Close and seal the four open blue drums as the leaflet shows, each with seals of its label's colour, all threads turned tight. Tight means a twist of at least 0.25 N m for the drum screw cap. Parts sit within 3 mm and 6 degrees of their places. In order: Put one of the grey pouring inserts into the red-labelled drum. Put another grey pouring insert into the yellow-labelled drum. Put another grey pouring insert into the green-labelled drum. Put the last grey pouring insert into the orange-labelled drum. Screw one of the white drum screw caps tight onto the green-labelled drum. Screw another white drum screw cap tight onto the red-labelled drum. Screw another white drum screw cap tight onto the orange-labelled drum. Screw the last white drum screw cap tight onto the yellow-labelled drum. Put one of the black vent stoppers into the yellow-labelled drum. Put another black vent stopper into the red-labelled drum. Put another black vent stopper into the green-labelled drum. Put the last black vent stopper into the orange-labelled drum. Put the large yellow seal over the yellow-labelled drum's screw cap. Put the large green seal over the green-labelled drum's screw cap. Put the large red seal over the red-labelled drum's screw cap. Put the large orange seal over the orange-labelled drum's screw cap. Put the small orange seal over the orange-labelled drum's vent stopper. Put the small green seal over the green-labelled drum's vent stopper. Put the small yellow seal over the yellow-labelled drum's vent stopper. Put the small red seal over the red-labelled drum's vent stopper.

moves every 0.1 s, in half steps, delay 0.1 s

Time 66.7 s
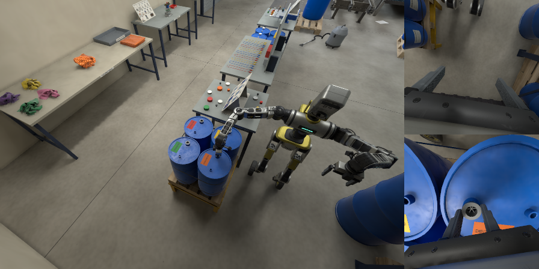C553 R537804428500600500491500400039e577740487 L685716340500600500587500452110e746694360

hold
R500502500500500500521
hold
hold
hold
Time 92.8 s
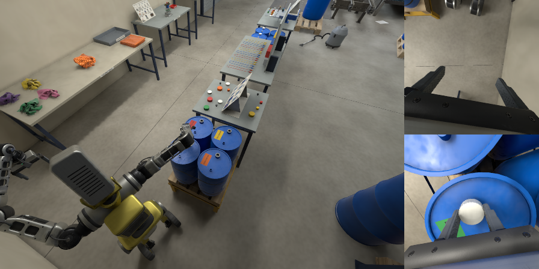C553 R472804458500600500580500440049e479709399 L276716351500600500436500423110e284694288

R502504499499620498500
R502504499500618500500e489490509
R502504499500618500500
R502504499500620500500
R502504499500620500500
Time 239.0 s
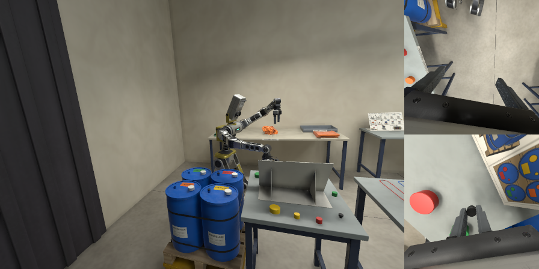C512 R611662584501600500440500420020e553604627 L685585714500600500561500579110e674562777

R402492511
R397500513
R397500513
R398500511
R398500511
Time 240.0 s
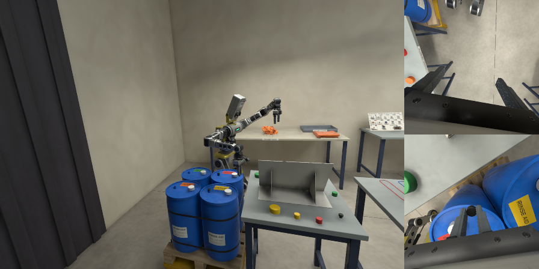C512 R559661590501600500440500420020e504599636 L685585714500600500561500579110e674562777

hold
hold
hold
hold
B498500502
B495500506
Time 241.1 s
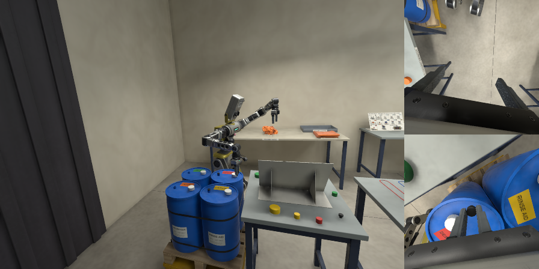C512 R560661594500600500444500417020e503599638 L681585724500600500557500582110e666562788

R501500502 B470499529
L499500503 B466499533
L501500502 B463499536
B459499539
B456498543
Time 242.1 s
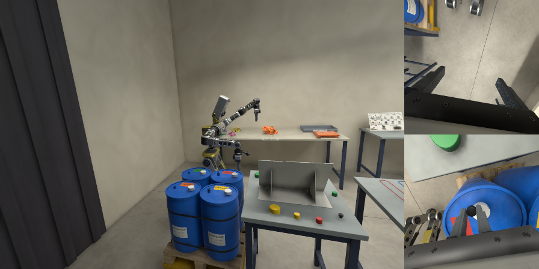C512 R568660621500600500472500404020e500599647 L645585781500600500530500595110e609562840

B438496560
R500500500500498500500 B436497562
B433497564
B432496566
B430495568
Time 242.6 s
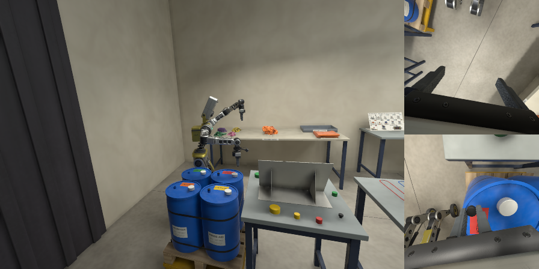C512 R569660640500600500493500400020e498599651 L611585813500600500509500600110e568562861

B428495569
B427495570
R500500500 L498498501 B426495571
B425495573
B424495573
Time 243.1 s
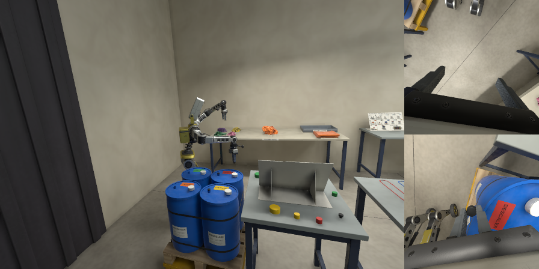C512 R563660666500600500522500402020e491599657 L554585844500600500481500598110e492562878

B424495574
B424495574
B424495574
B424495573
B424495573
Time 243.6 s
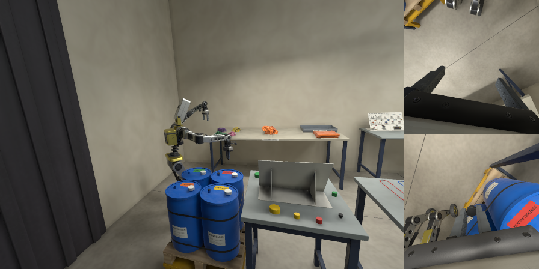C512 R551661689500600500548500412020e485599660 L493585858500600500454500589110e425562874

B425495572
B426495572
B427495571
B428495569
B430496567
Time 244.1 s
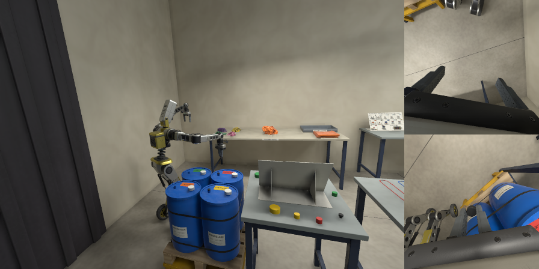C512 R533660707500600500569500428020e477599661 L433585854500600500432500573110e363562851

L502500499 B432496566
B434496565
B436496562
B438497560
B440497557
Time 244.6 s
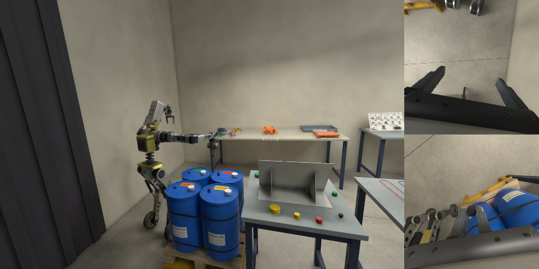C512 R516660718500600500583500445020e472599661 L386585839500600500418500557110e323562825

B443497555
B446498552
B450498549
R500500500 B453498546
B456498543
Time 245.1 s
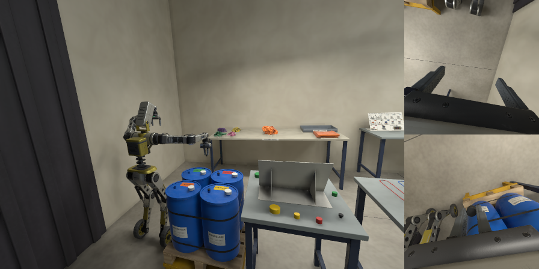C512 R496660724500600500594500465020e466599659 L343585814500600500407500538110e282562784

B459499540
R502500499 B462499536
L503500501 B466499533
B470499529
R500502500 B474499525
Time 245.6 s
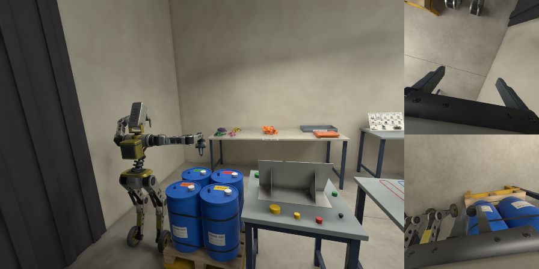C512 R484660726500600500598500478020e462599657 L319584794500600500403500524110e264562757

B478500521
B482500518
R501500497500502500500 L501502502 B486500514
B490500509
B494500505
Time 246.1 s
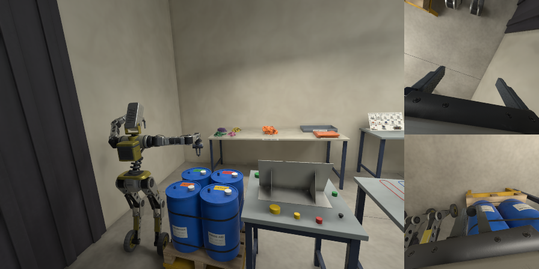C512 R478660726500600500599500484020e461599656 L309585783500600500402500517110e257562744

hold
hold
hold
B496500501
B488500503
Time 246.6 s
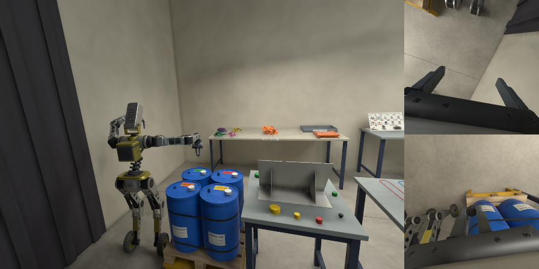C512 R477661726500600500599500484020e461599656 L308585782500600500401500517110e257562742

B478500505
B468500506
B458500508
B450499510
B443499512
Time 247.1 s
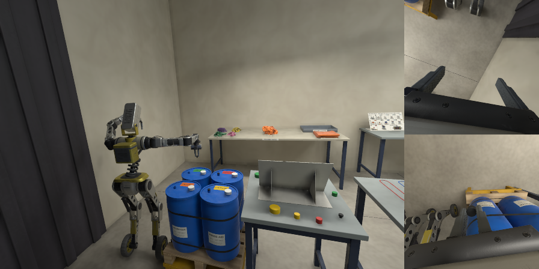C512 R473661714500600500599500487020e458599641 L303585766500600500401500515110e252562722

B438499513
B435499514
B433499514
B432499514
B433500514
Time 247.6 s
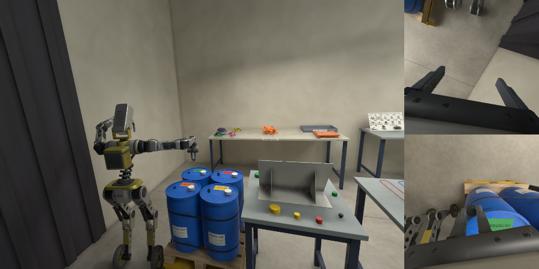C512 R465661687500600500600500492020e454599612 L293585730500600500400500510110e244562683

B435500513
B439499512
B445499511
B453499510
B461500509
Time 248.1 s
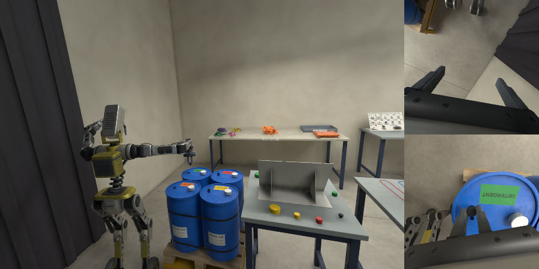C512 R459660660500600500600500496020e451599587 L285585695500600500400500505110e238562648

B470500507
B480500504
B491500502
hold
hold
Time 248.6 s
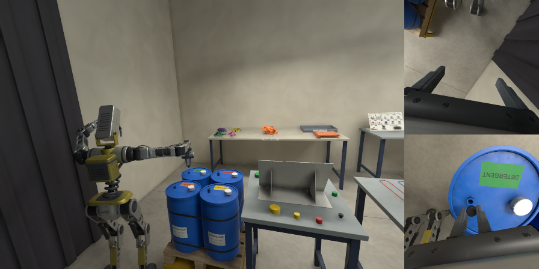C512 R457660651500600501600500498020e450599580 L282585683500600500400500503110e236562638

hold
hold
hold
hold
R496516497
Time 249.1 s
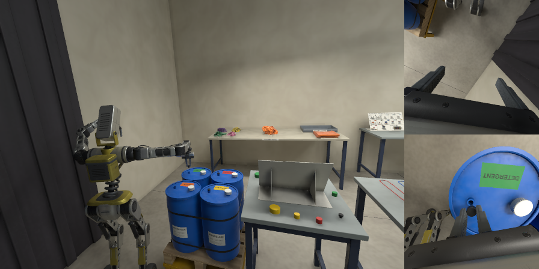C512 R457661651500600500600500498020e450599580 L282585684500600500400500503110e236562638

R493530495499500498500
R496534496
R497530499
R500526500
R500522500
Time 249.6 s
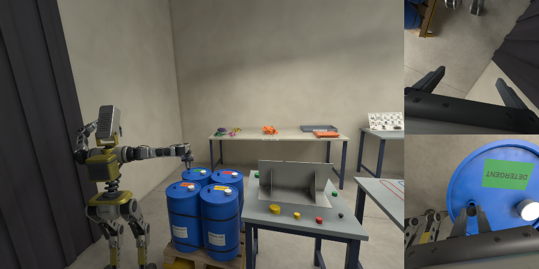C512 R456668651500600500600500498020e450600580 L282585683500600500400500503110e236562638

R500520500
R500520500
R500520500
R500520500
hold
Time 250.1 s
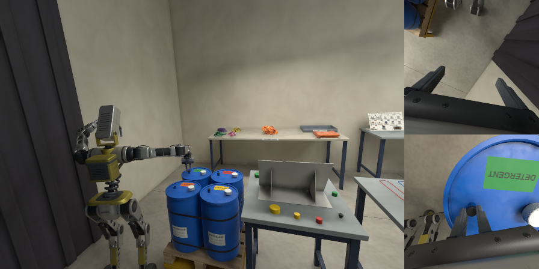C512 R456673651500600500600500498020e450601581 L282585683500600500400500503110e236562638

hold
hold
R500504500
R500498500
hold
hold
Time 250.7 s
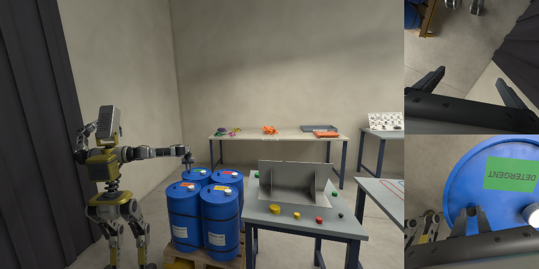C512 R456673651500600500600500498020e450601581 L282585683500600500400500503110e236562638

hold
R498498501500500500522
hold
R500498500
hold
R499480498
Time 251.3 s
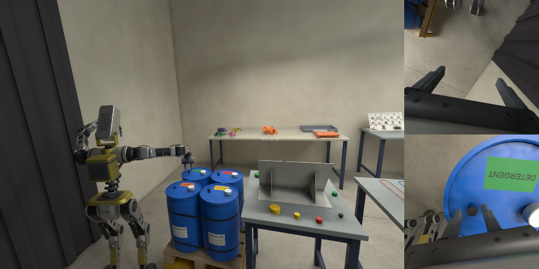C512 R456673651500600500600500498042e450600581 L282585683500600500400500503110e236562638

R498446496
R484434477
R461450444
R446474424
R443490421
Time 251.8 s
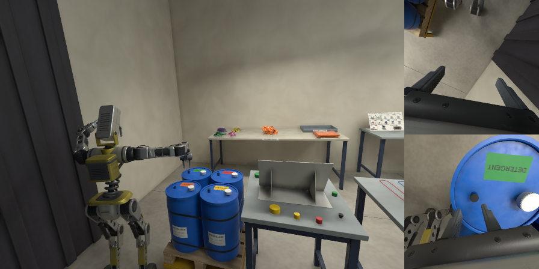C512 R450661643501600500600499498042e450596569 L282585683500600500400500503110e236562638

R455500442
R479502470
hold
hold
hold
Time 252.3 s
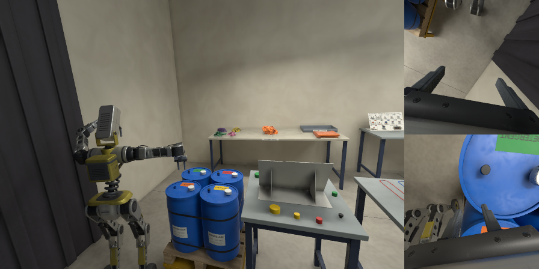C512 R443660633501600500600499498042e449594562 L282585683500600500400500503110e236562638

B499500502
B494500507
B487500515
B479500524
R497498499 L498498496 B472499532
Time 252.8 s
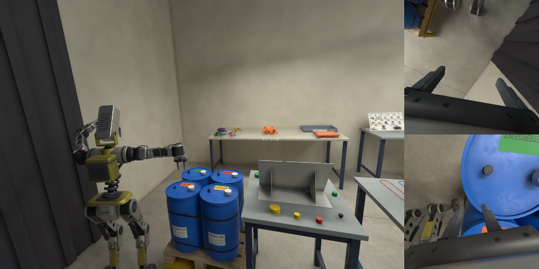C512 R441660633500600500600500501042e449594563 L278585679500600500400500500110e233562629

R498500501 B465499539
B459498546
R500500500 B453498553
L499500498 B448497559
L499500498 B444497564
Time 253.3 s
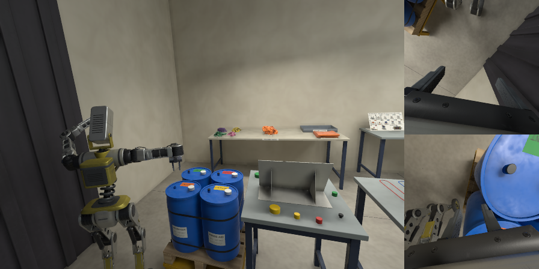C512 R430661632500600500599500516042e449594563 L262585653500600500401500486110e226562600

B439496569
R500500500 L499498498 B435495574
B432495578
R500500500 B431495580
R498500501500498500500 B429495581
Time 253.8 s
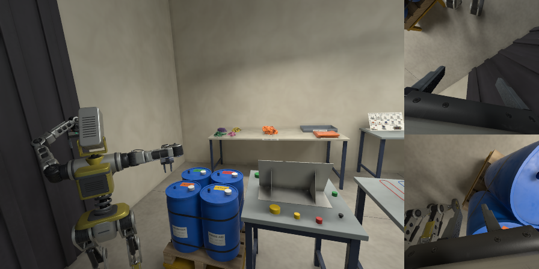C512 R410660624500600500590500544042e448594564 L243585595500600500410500457110e225562527

R500500500 B428494583
B427494583
B428494583
B429495581
B431495579
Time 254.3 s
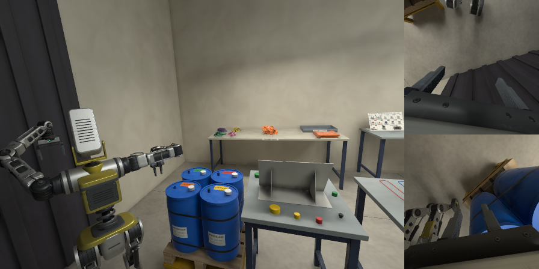C512 R393660612501600500574500568042e447594565 L242585537500600500425500434110e240562473

B433496576
B437496572
B441496568
B445496563
B450497557
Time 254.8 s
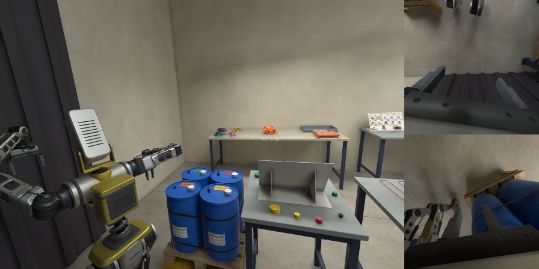C512 R381660594501600500550500587042e445594565 L258585477500600500448500414110e279562412

L501500502 B456498550
B462499543
R501502502 B469499536
L499502503 B475500529
R501500502500502500500 B482500521
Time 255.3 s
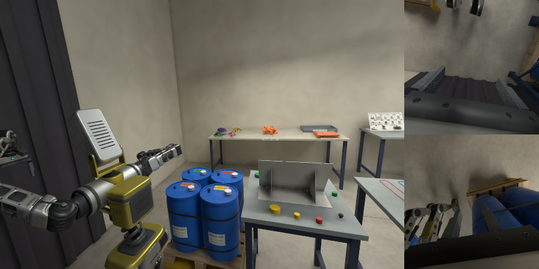C512 R377660583500600500536500593042e445594565 L274585449500600500462500407110e301562391

R500500500 B489500512
L499500503
R501502502
hold
hold
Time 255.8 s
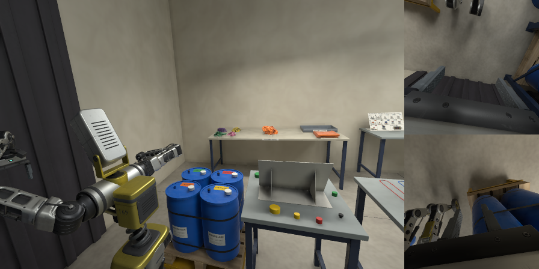C512 R376660581500600500533500595042e445594565 L278585443500600500466500406110e308562385

hold
hold
hold
hold
B496500500
B492500499
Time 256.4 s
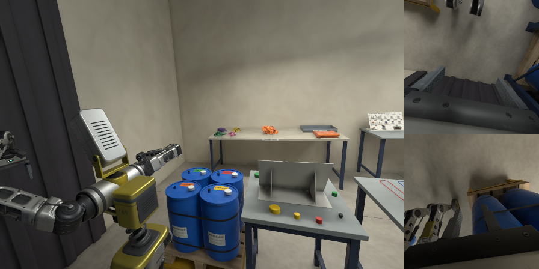C512 R376661580500600500533500595042e446594564 L279585442500600500466500406110e308562385

B487500499
B483500499
B479500499
B475500499
B471500499
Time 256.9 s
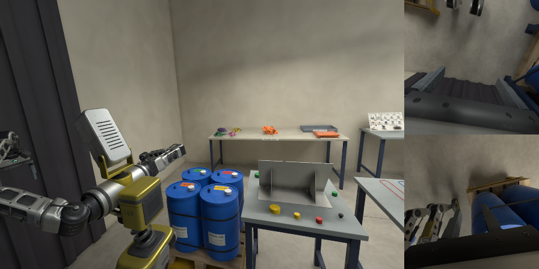C512 R385660578500600500533500594042e453594562 L287585440500600500466500406110e315562383

B467500499
B464500498
B460500498
B456500498
B453500498
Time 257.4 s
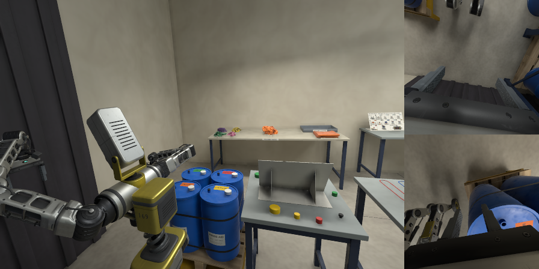C512 R406660570500600500534500594042e475594554 L307585433500600500465500406110e336562376

B450500498
B447500498
B444500497
B441500497
B438500497
